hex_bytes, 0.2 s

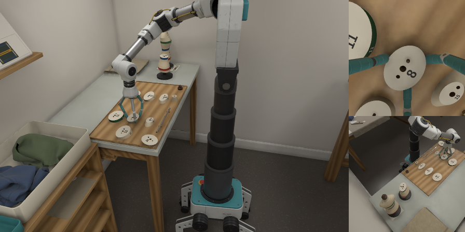R -249 829 1264, 0 100 0, 97 0 -26, 64, tips 0 -40 199, 33 20 199, -32 20 199. Base. Camera 1652, -1 55 84, 100 3 0

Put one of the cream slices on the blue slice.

7FF8027D2800800800B7B800800800800800800800800800800800800
